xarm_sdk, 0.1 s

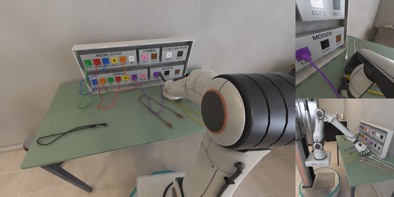R 653 -64 0, 47 24 -85, 46 -89 0, 10, tips 25 44 155, 25 89 157, 9 62 105, -14 57 94, -30 55 85. Base. Camera 22 148 583, 71 -7 -70, -10 -100 0
arm.set_servo_cartesian([653.3, -64.2, -0.4, 179.7, -31.5, 27.4])
arm.set_gripper_position(65)
arm.move_thumb(24.7, 43.8, 154.7)
arm.move_index(24.6, 89.4, 157.0)
arm.move_middle(9.1, 61.5, 105.3)
arm.move_ring(-13.7, 57.1, 94.3)
arm.move_little(-30.3, 55.2, 84.9)
base.move(0.0, 0.0, 0.0)

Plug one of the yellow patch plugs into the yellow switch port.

arm.set_servo_cartesian([642.5, -68.9, -0.5, 179.8, -31.5, 27.4])
arm.set_gripper_position(64)
arm.move_thumb(24.6, 43.8, 154.7)
arm.move_index(24.7, 88.8, 157.0)
arm.move_middle(9.0, 61.6, 106.0)
arm.move_ring(-13.8, 57.2, 94.5)
arm.move_little(-30.0, 55.1, 84.8)
